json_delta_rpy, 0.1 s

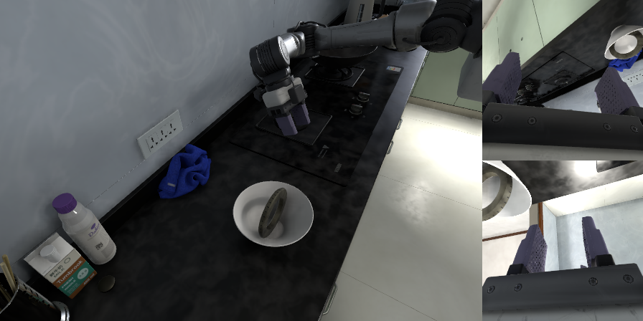R 367 -463 213, 10 50 -86, -99 16 -2, 46. L 450 -16 266, -6 -45 -89, 63 -71 32, 94. Base. Camera 901 -256 630, -59 -42 -69, -54 84 -5

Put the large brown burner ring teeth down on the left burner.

{"right": {"position": {"x": 4.3, "y": -0.4, "z": -1.3}, "rotation": {"roll": 2.1, "pitch": 2.5, "yaw": -2.1}}}
